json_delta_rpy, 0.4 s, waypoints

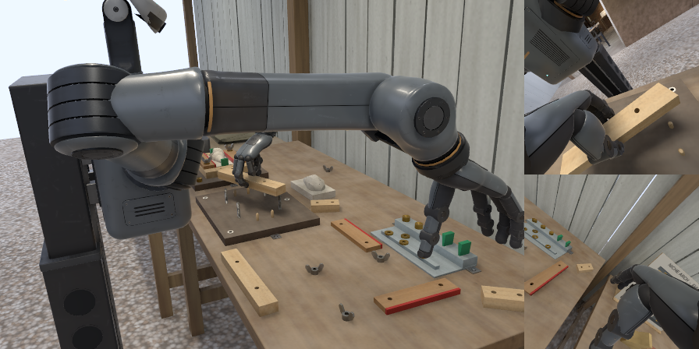R 423 -542 240, 0 0 -100, 100 0 0, 96, tips 17 -13 122, 29 106 123, 6 107 125, -18 107 121. L 360 210 103, 1 1 -100, 90 43 1, 34, tips 16 -20 123, 26 -70 124, 6 -70 124, -14 -42 57. Base. Camera -14 -981 542, 31 89 -32, 94 -35 -6

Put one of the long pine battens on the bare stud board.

{"right": {"position": {"x": 0.0, "y": -0.2, "z": -0.2}}, "left": {"position": {"x": -60.1, "y": -6.3, "z": -5.0}, "rotation": {"roll": 0.1, "pitch": 0.2, "yaw": -23.8}, "grip": 0.20, "thumb": {"thumb_x": 3.9, "thumb_y": -31.4, "thumb_z": -9.9}, "index": {"index_x": -1.0, "index_y": 16.9, "index_z": -5.0}, "middle": {"middle_x": 0.0, "middle_y": 15.8, "middle_z": -5.9}, "ring": {"ring_x": 0.2, "ring_y": 0.8, "ring_z": 0.4}}}
